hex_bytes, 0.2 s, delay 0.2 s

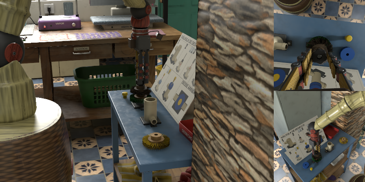R 10 463 1508, 0 100 0, -36 0 93, 39. Camera 588, 0 33 94, 100 1 0

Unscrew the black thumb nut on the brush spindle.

8008008008008008009FD
